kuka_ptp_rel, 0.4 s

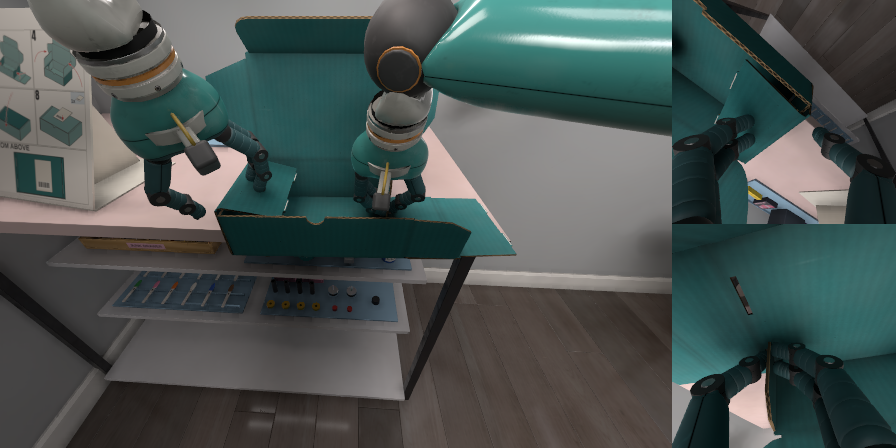R joints 64 30 -60 92 38 -86 -12, 536 -69 820, 42 -5 -91, 17 98 3, 0, tips 0 -21 144, 12 -6 141, -12 -6 143. L joints 71 55 -68 115 55 -78 23, 476 141 877, 38 -4 -92, -52 81 -26, 63, tips 0 40 146, 12 -40 146, -12 -40 146. Torso joints 480. Base. Head 0 38. Camera 193 0 1047, 79 0 -62, 0 -100 0

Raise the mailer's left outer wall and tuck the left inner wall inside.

L: PTP_REL {A1 -2.96, A2 4.70, A3 0.04, A4 0.93, A5 -1.53, A6 11.44, A7 -12.84}
L: GRIP(61.3)
